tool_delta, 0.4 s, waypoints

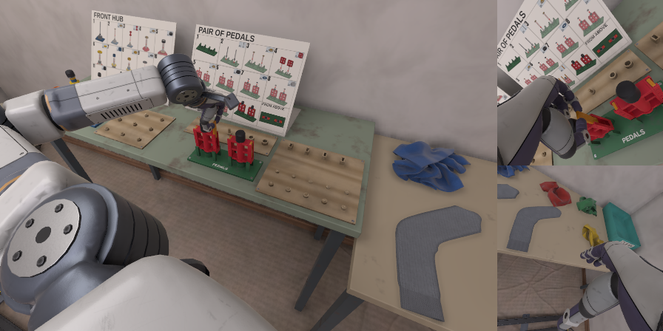R 575 280 -151, 0 100 0, 74 0 68, 96, tips 15 -12 123, 21 106 124, 4 106 125, -13 107 122, -28 104 102. L -97 410 553, -10 99 9, -37 5 -93, 3, tips 17 -33 106, 19 -58 108, 6 -44 66, -10 -42 59, -22 -41 53. Base. Head 47 46. Camera 534, 0 72 70, 100 0 0

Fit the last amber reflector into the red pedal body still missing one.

R500500500t500500500 L507501520500470500497t500498499i501504498m500500500r500500500l500500500 B500500500
